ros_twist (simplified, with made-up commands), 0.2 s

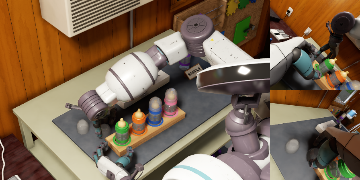R 735 -15 54, 0 0 -100, 45 -89 0, 59, tips 22 18 153, 30 98 155, 6 98 154. L 586 44 92, 59 -78 -22, -80 -60 1, 69, tips 21 -13 153, 30 -102 155, 6 -103 155. Base. Camera -217 691 1269, 56 -51 -66, -67 -74 1

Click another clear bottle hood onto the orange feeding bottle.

right_twist: {linear: {x: 0.000, y: -0.001, z: -0.012}, angular: {x: 0.00, y: 0.00, z: 0.00}}
right_gripper: {position: 0.052}
right_thumb: {thumb_x: 0.000, thumb_y: 0.009, thumb_z: 0.000}
right_index: {index_x: 0.000, index_y: -0.015, index_z: 0.000}
right_middle: {middle_x: 0.000, middle_y: -0.015, middle_z: 0.000}
left_twist: {linear: {x: 0.000, y: 0.000, z: 0.000}, angular: {x: 0.00, y: 0.00, z: 0.00}}
left_gripper: {position: 0.069}
left_thumb: {thumb_x: 0.000, thumb_y: 0.000, thumb_z: 0.000}
left_index: {index_x: 0.000, index_y: 0.000, index_z: 0.000}
left_middle: {middle_x: 0.000, middle_y: 0.000, middle_z: 0.000}
cmd_vel: {linear: {x: 0.000, y: 0.000}, angular: {z: 0.00}}
